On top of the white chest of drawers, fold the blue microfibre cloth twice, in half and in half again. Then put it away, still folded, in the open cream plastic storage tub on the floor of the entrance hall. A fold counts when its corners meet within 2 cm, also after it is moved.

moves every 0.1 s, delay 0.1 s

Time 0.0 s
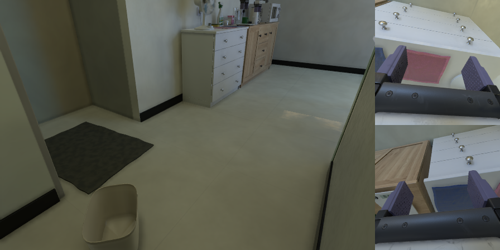C528 R697502943500600500443500418094e771442911 L641495870500600500443500418094e626454790

hold
B500497499
B500491495
B500481489
B500470484
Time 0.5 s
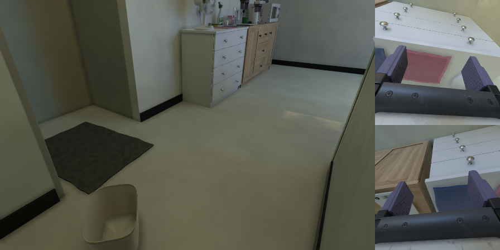C528 R699502944500600500442500418094e772442912 L643495872500600500442500419094e627454792

B501460479
B501452475
B502445470
B504439467
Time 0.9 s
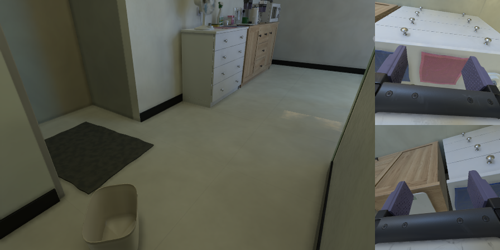C528 R717502959500600500437500422094e787442921 L657495890500600500437500422094e635454809

B506434464
B508430463
B510428462
B511428461
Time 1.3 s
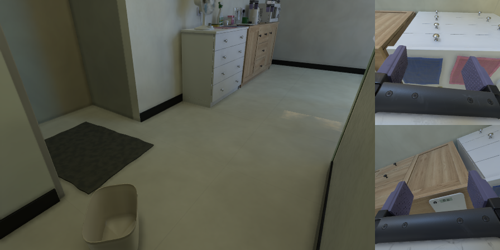C528 R748502981500600500429500429094e812442935 L680495919500600500429500429094e650454839

B513429461
B515432462
B516436465
B517442468
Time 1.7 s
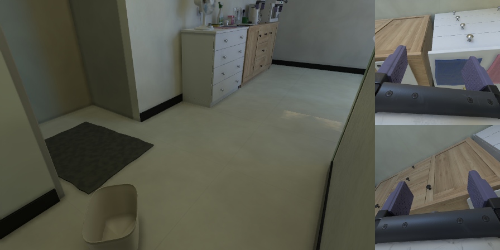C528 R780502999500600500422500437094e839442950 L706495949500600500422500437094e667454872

B516448471
B514456475
B513464479
B511473484
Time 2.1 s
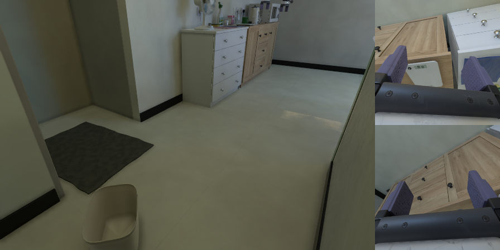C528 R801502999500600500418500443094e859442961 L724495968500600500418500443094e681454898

B507482490
B503492495
hold
hold
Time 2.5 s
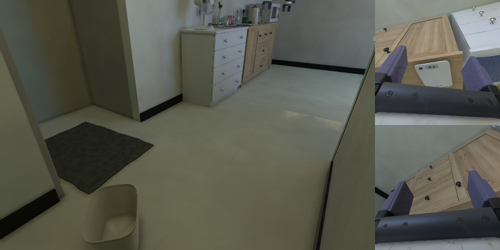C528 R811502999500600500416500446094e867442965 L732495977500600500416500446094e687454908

hold
hold
hold
hold
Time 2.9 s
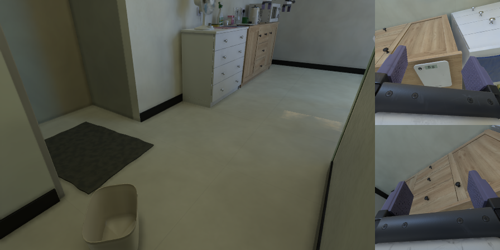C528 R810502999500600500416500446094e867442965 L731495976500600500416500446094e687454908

hold
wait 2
R500499500e502503501 L500499500e499504501
Re503506501 Le499507502
Re503507502 Le498509502
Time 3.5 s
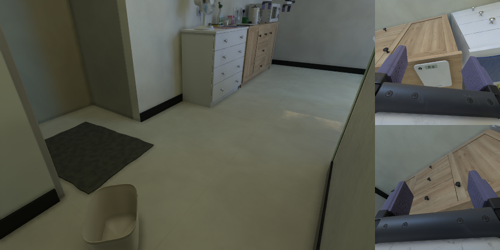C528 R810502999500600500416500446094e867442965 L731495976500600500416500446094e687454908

Re504507502 Le498509502
Re504509502 Le498511502
Re504510502 Le498513503
Re505511503 Le498514504
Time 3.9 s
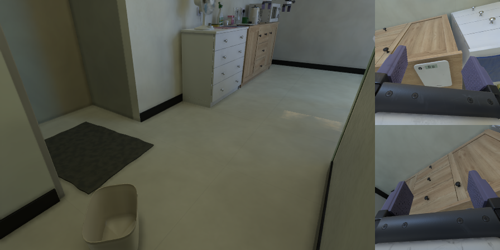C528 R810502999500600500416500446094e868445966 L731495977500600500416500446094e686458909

Re505512504 Le499515504
Re505513504 Le499516505
Re505514504 Le499517506
Re505515504 Le499518506
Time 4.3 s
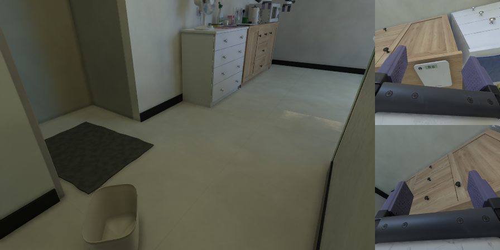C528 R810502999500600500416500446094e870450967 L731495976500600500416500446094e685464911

Re505515505 Le499518506
Re504515505 Le499518507
Re504515505 Le500517507
Re503514505 Le500517507
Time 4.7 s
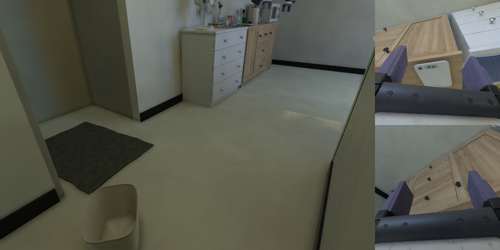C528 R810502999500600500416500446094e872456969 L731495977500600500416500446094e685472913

Re503514505 Le494512510
Re503514505 Le486506514
Re503515506 Le483502516
Re502515506 Le484502516
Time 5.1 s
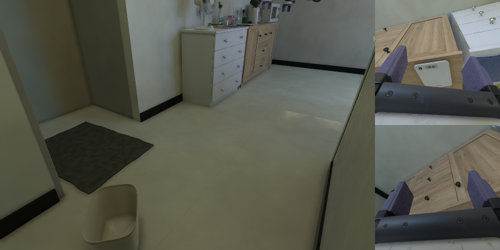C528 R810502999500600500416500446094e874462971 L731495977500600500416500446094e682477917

Re502515506 Le486502515
Re502515506 Le487502514
Re502515506 Le489503513
Re501515506 Le490504512
